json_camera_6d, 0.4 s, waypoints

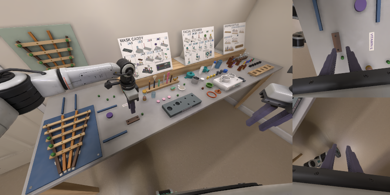R 430 106 381, 0 70 71, 86 36 -36, 30. L -84 67 570, 0 71 70, -46 -62 63, 30. Base. Head -7 45. Camera 543, 0 -71 -71
{"right": {"position": [0.430, 0.106, 0.381], "rotation": [0.514, -0.612, 0.601, 0.858, 0.363, -0.364], "gripper": 0.030}, "left": {"position": [-0.084, 0.067, 0.570], "rotation": [-0.887, 0.320, -0.333, -0.462, -0.622, 0.632], "gripper": 0.030}, "base": [0.000, 0.000, 0.000], "head": [-0.127, 0.784]}

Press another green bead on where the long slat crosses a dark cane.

{"right": {"position": [0.430, 0.107, 0.382], "rotation": [0.514, -0.611, 0.602, 0.858, 0.364, -0.363], "gripper": 0.030}, "left": {"position": [-0.025, 0.078, 0.612], "rotation": [-0.888, 0.326, -0.324, -0.460, -0.627, 0.629], "gripper": 0.030}, "base": [0.000, 0.000, 0.000], "head": [-0.127, 0.784]}
